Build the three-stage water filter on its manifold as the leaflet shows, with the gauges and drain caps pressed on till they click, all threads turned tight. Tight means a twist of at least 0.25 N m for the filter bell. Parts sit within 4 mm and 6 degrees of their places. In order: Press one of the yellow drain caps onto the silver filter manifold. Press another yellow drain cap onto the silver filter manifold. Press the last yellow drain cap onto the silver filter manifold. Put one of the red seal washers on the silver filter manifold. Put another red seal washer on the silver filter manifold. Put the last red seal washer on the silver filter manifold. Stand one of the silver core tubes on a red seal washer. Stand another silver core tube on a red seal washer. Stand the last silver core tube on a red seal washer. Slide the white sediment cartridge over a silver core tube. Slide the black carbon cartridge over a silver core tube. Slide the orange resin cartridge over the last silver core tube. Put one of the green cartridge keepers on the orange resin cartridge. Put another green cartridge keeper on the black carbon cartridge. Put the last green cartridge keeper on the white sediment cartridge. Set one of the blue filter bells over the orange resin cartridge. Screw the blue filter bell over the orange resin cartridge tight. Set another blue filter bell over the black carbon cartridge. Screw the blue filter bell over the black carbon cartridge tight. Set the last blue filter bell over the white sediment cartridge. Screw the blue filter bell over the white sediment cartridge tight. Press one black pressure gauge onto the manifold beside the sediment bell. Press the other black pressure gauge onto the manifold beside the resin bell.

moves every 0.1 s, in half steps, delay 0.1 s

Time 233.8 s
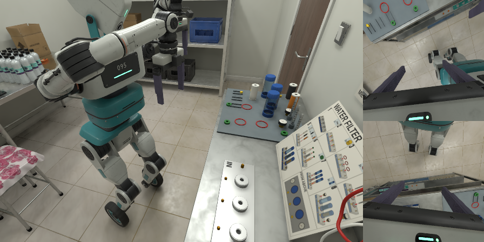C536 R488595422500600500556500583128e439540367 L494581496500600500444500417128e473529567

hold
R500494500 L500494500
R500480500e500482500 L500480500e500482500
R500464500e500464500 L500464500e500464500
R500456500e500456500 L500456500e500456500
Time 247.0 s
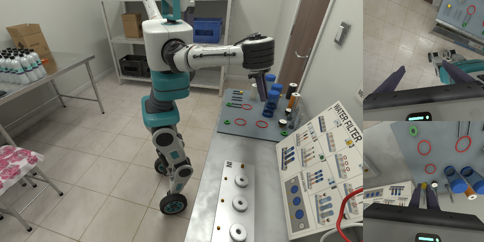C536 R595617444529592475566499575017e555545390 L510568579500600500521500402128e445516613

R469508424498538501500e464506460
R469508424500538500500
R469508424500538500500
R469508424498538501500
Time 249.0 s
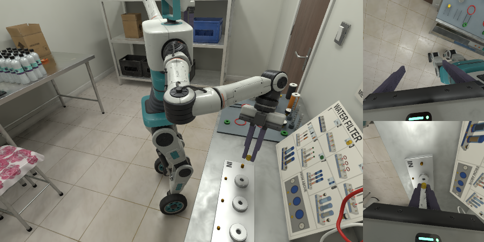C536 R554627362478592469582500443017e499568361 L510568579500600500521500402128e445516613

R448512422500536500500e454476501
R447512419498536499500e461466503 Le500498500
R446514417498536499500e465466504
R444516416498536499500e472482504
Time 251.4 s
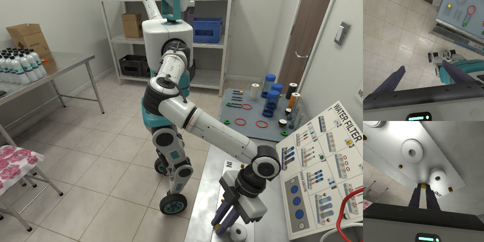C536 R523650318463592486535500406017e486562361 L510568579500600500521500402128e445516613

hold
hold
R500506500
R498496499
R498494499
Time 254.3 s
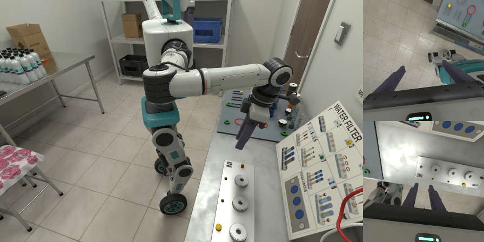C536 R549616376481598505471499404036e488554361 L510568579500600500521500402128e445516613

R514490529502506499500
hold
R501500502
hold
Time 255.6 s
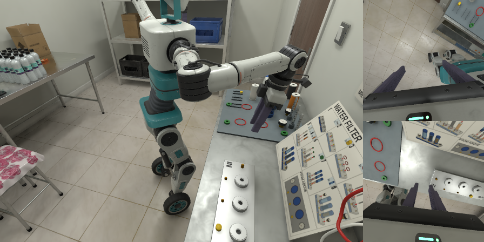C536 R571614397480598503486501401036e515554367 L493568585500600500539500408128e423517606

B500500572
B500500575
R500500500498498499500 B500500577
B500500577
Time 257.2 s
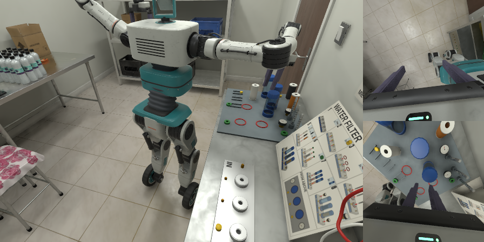C536 R609614472482598491546500411036e580554415 L437568581500600500585500447128e368516558

hold
R513498506500504500500
R528494517501512498500
R546492541501518496500
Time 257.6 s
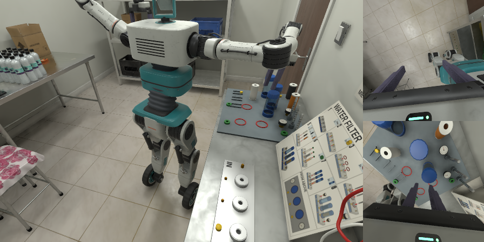C536 R610614473482598491544500410036e581554416 L437568581500600500585500447128e368516558

R559490561502524492500
R567490570503528490500
R570488573503530490500
R570488573503532490500
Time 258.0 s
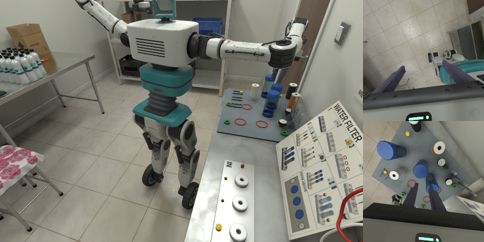C536 R625611488486599497524500403036e593559429 L437568581500600500585500447128e368516558

R569490571502534488500
R569496571502534488500
R569504571499532489500
R567520568499530489500
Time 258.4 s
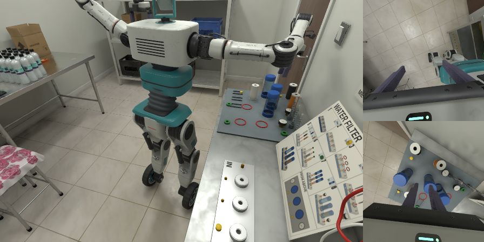C536 R640610504493600500499500400036e602564446 L437568581500600500585500447128e368516558

R564538565499528489500e520514566
R557558555499522489500e513512554
R547574545500516492500
R532588533500510494500
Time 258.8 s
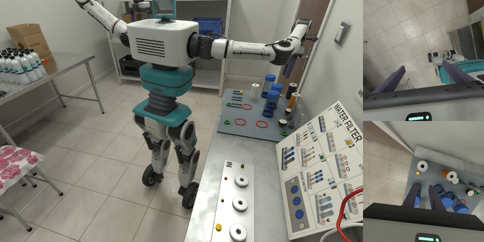C536 R652622516498600500481499402036e605567460 L437568581500600500585500447128e368516558

R523594521499506496500
R514588510
R507574504
R504554501
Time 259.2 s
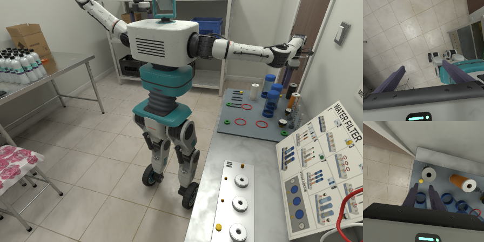C536 R655639519499600499479499402036e606572464 L437568581500600500585500447128e368516558

R502538501
R500520500
hold
hold
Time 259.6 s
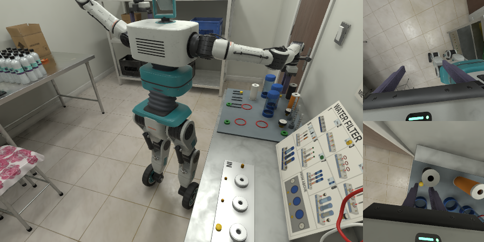C536 R655646519499600499479499402036e605575464 L437568581500600500585500447128e368516558

hold
hold
R502512509
R502524513
R501534511
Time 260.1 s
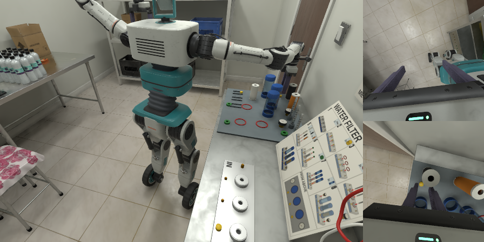C536 R656647520500600500479500402036e605575465 L437568581500600500585500447128e368516558

R501536504
R499532502
R500522500
R500512500
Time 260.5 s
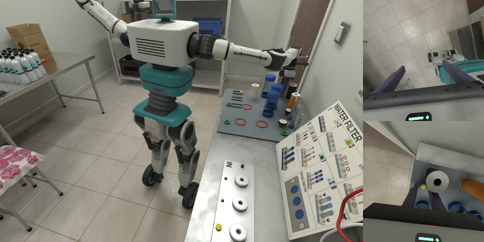C536 R656654522499600499479499402036e605578468 L437568581500600500585500447128e368516558

hold
hold
R500500500501500498464
hold
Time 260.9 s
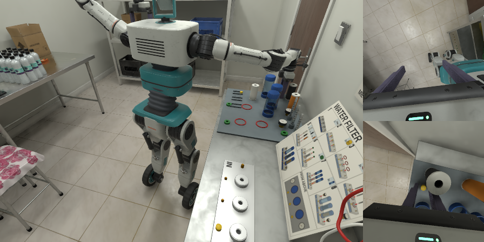C536 R656656522500600500479500402036e605578468 L437568581500600500585500447128e368516558

hold
hold
hold
hold
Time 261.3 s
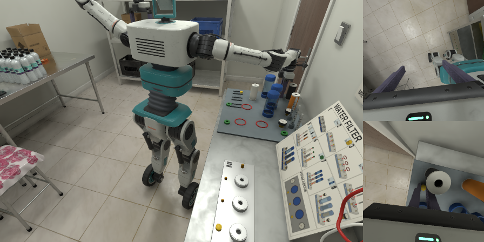C536 R656656522500600500479500402017e605578467 L437568581500600500585500447128e368516558

R500496500
R500482500
R500462500
R500436500
R497416497499500502500
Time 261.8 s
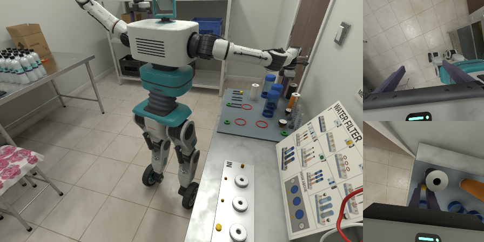C536 R656652522501600500479500402017e605577466 L437568581500600500585500447128e368516558

R493404494
R490400493
R484400489
R477404480
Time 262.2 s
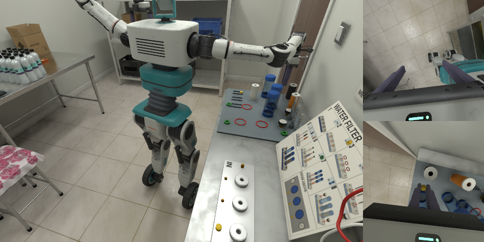C536 R654631521500600500479500402017e606570464 L437568581500600500585500447128e368516558

R460418467499498502500
R445438454499496502500
R431466444499494502500
R423492437499494502500
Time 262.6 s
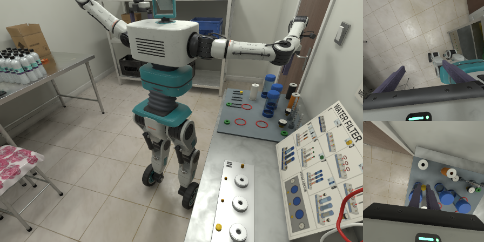C536 R646613514501600500480500402017e604565454 L437568581500600500585500447128e368516558

R417504435501494502500
R417506435501494504500
R417506435499496504500
R419506436499496502500e444474423
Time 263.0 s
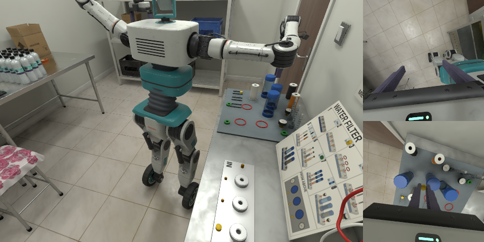C536 R629612500501600500485500401017e596560433 L437568581500600500585500447128e368516558

R425506442501496502500e442480430
R434506449501496504500e446486442
R451506462e460488461
R468504476499498502500
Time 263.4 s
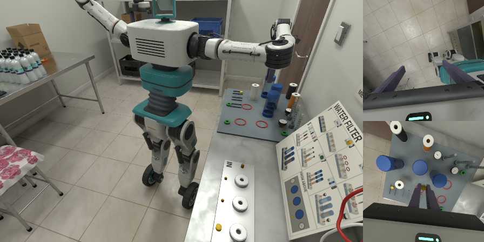C536 R612613486500600500488500401017e581554416 L437568581500600500585500447128e368516558

R483502487
hold
hold
hold
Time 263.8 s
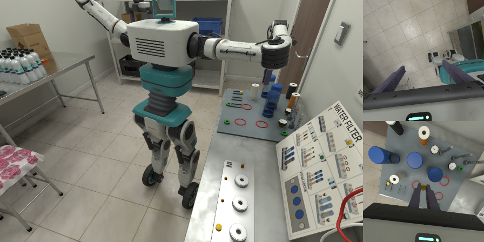C536 R609614483500600500488500401017e579554414 L437568581500600500585500447128e368516558

B500500499
B500500494
B500500485
B500500473
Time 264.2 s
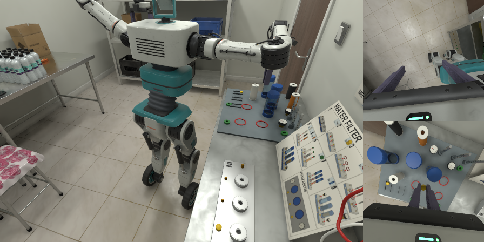C536 R609614482500600500487500401017e579554414 L438568581500600500584500446128e368516558

L502500501 B500500462
R501500498 B500500453
B500500444
B500500437
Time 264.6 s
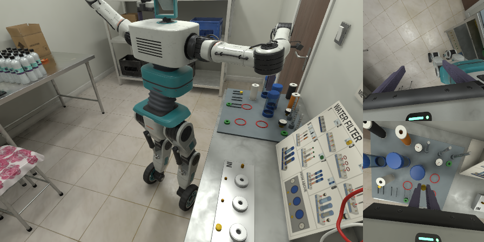C536 R606614464500600500475500403017e570554403 L450568585500600500577500436128e376516569

B500500431
R499500498 B500500427
B500500424
B500500422
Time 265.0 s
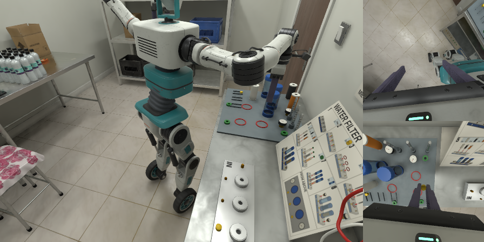C536 R596614436500600500455500411017e548554384 L470568587500600500562500421128e393516587

B500500423
B500500425
B500500429
B500500435
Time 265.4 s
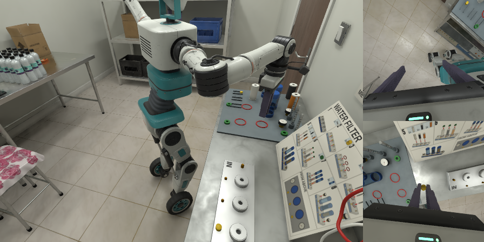C536 R579614408500600500435500424017e520554369 L491568585500600500541500409128e418516603

B500500442
R502500501 B500500450
B500500459
B500500469
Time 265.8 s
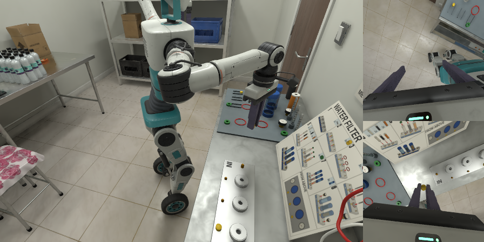C536 R563614391500600500423500436017e497554362 L507568580500600500525500403128e438516611

R499500502 B500500479
R501500502 B500500491
L498500501
hold
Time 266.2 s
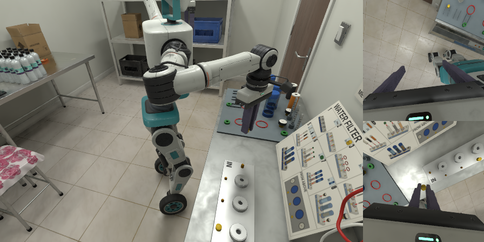C536 R558614387500600500420500440017e488554361 L511568579500600500520500402128e446516613

L500500500
hold
hold
hold
R498508491500498500500
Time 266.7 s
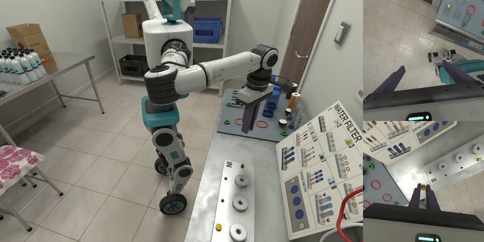C536 R558614387500600500420500440017e488554361 L511568579500600500521500402128e446516613

R496516478500494500500
R481524453500494500500
R463530428500496500500
R452534417500496500500
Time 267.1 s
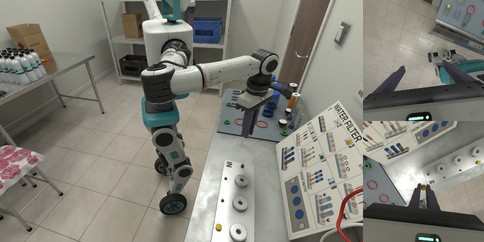C536 R557617382499600500422499437017e485553362 L511568579500600500521500402128e446516613

R451534414498494499500e443494516
R452534415498494499500e447500516
R454536417500494500500e456500514
R454538417500494500500e465500512
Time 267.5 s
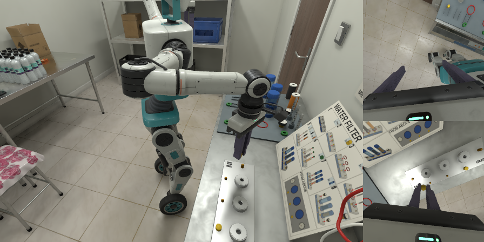C536 R546625363500600500425500434017e472551365 L511568579500600500521500402128e446516613

R453540419498494499500e476502510
R459542427e484508506
R468542440498498499500
R480538463
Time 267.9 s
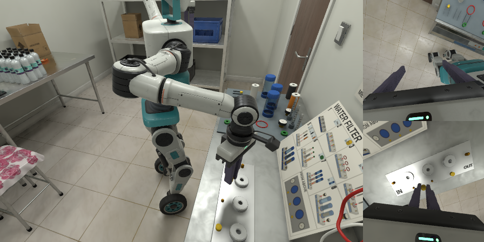C536 R536634346500600501427500431017e466552367 L511568579500600500521500402128e446516613

R491530483
R497516495
hold
hold
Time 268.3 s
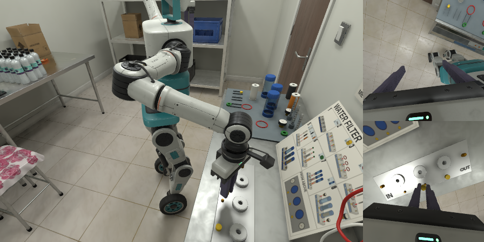C536 R534640341500600500428500431017e466553367 L511568579500600500521500402128e446516613

R492506498
R485514495
R489530497
R496542499
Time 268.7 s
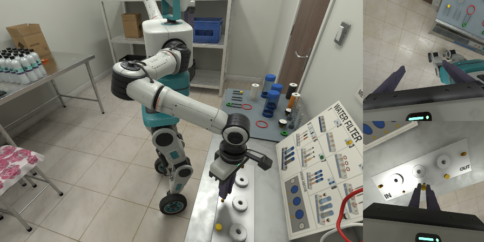C536 R532642340500600500428500431017e465553367 L511568579500600500521500402128e446516613

R500540500
R500530500
R500524500e507512496
R500522500e505510497
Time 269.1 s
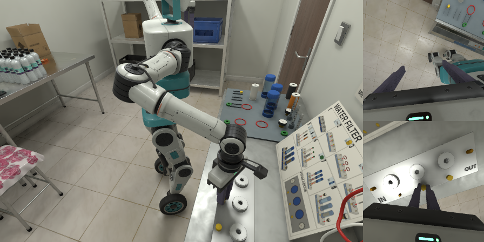C536 R531650340500600500428500431017e467555366 L511568579500600500521500402128e446516613

R500518500e505508497
hold
hold
hold
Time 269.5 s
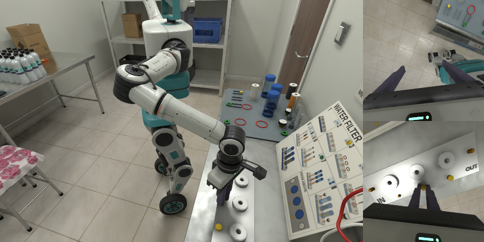C536 R531651340500600500427500431017e467555366 L511568579500600500521500402128e446516613

R500512500
R500504500
R500498500
R500492500
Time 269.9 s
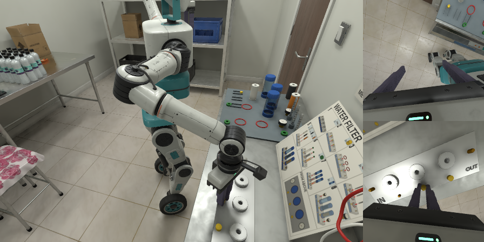C536 R531651340500600500428500431017e467555366 L511568579500600500521500402128e446516613

hold
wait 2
R500492500500500500513
hold
hold
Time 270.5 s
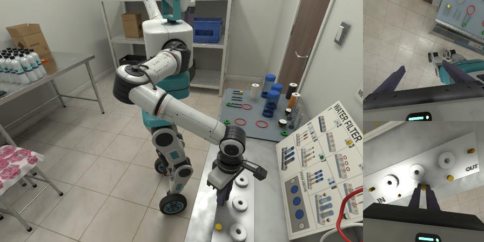C536 R531651340500600500428500431017e467555366 L511568578500600500521500402128e446516613

hold
hold
hold
R499490502
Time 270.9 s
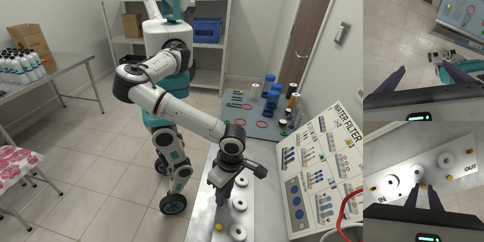C536 R531649340500600500428500431030e466554366 L511568579500600500521500402128e446516613

R501470504
R513456520500498500500
R532452547500492500500e504492499
R546458568498486499500e509498497
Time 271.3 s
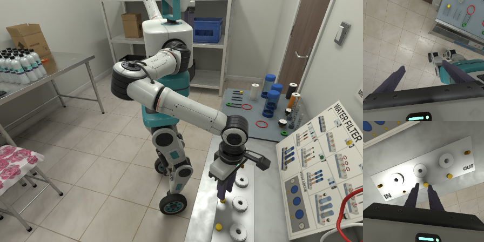C536 R533642343500600500429500430030e465553367 L511568579500600500521500402128e446516613

R553468581498482499500e521498492
R556478586499478498506e526500489
R555484588499474498500e538504486
R553486589499474498500e542508485
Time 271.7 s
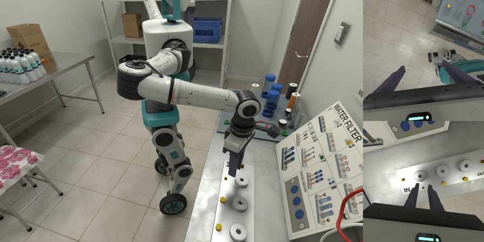C536 R545636361502600498440499420030e469552365 L511568579500600500521500402128e446516613

R552488591499474496500
R552490591499472496500
R550492590499470496500
R548492592499468496500
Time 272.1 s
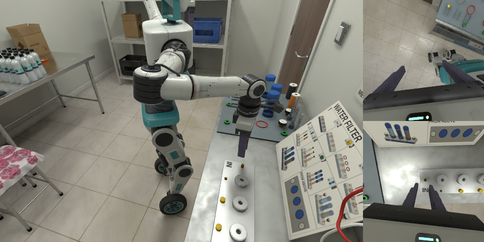C536 R556633381505600497458499409036e480554362 L511568579500600500521500402128e446516613

R547492593501468496500
R547494595501468496500
R545494595499468496500
R542492596500466494500
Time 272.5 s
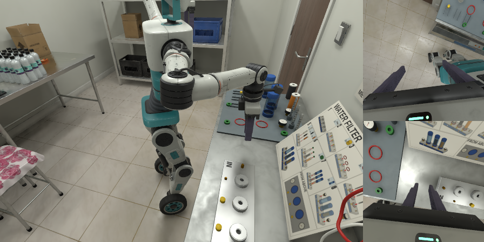C536 R568631404509600498484499401036e502558360 L511568579500600500521500402128e446516613

R540492597502466494500
R540492597502466494500
R540494597502464494500
R537494599502464494500e594516534
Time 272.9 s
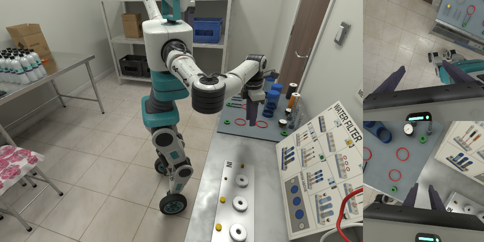C536 R576630426513599501511500401036e523564365 L511568579500600500521500402128e446516613

R535492600502466494500
R534490602502466494500
R530492601504466495500
R530492601504466495500
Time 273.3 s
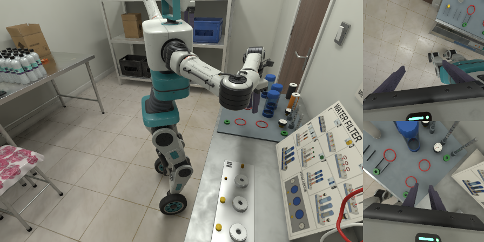C536 R584628448516599506537500407036e542567376 L511568579500600500521500402128e446516613

R528492602504466495500
R525492604504466495500
R523492603504466495500e560502570
R523492603504466495500e554500570
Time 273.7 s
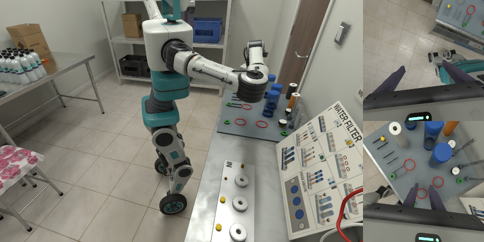C536 R589626471516598512560500420036e558569391 L511568579500600500521500402128e446516613

R521492604506468495500e549502575
R519492604505470497500e544502578
R517492603505470497500e539500580
R515492605506470495500e532500581
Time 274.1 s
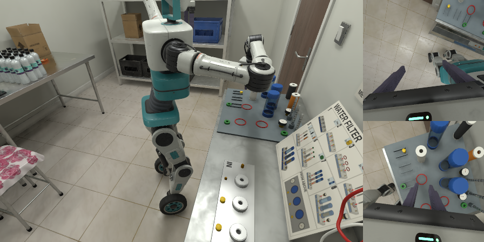C536 R593624494514597518577501436036e568569409 L511568579500600500521500402128e446516613

R513492604506470495500e526498579
R512492606506472495500
R510492605505474497500
R509494603505476497500
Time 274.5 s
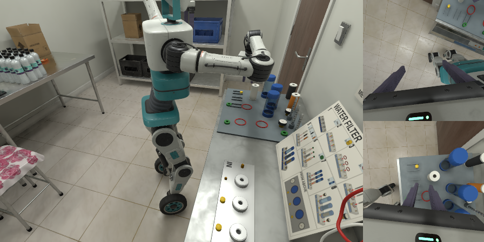C536 R596623514512596524588501452036e572569423 L511568579500600500521500402128e446516613

R509500603505478497500
R506524592503482497500
R504558570502490499500
R504580543
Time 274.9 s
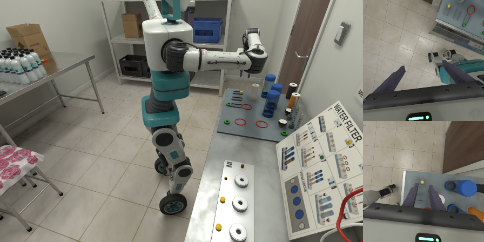C536 R597626535509596527594500467036e573569443 L511568579500600500521500402128e446516613

R503584520502500499500
R500572506
R499552502
R500530500
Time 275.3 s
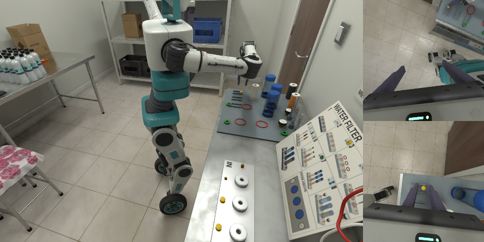C536 R597643540509596528594501467036e571578448 L511568579500600500521500402128e446516613

hold
R501502498
hold
hold
R504514499
